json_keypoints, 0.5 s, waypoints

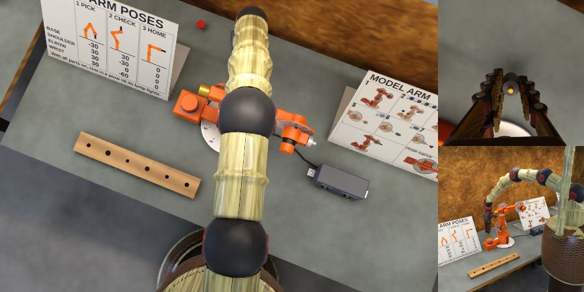R 759 221 59, 0 3 -100, 44 -90 -3, 22. Base. Camera 264 102 1417, 16 6 -99, 37 -93 0
{"arm": {"points": [758.6, 216.6, 178.6, 749.9, 239.4, 59.3, 768.2, 202.0, 58.1]}, "base": [0.0, 0.0, 0.000]}

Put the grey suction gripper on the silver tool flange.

{"arm": {"points": [713.1, 27.1, 238.9, 695.6, 108.7, 151.2, 706.2, 84.7, 132.7]}}
